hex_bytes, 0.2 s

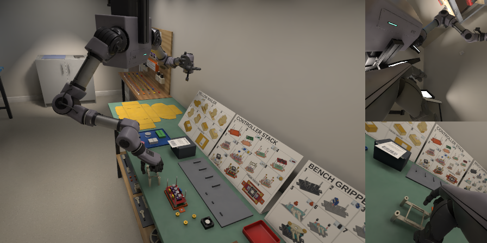R -94 666 800, 1 100 1, 99 -2 14, 41, tips 15 8 124, 24 85 126, 5 43 74, -11 40 66, -27 38 59. L 70 250 1257, 50 -18 -85, 83 39 40, 96, tips 15 12 123, 26 -105 124, 5 -106 125, -16 -106 122, -40 -102 103. Base. Camera 727, 3 44 90, 100 -7 0

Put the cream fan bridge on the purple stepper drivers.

80080080080080080091B800800800800800800800800800800800800800800800800800800800800800000800800800800800800800800800800800800800800800800800800
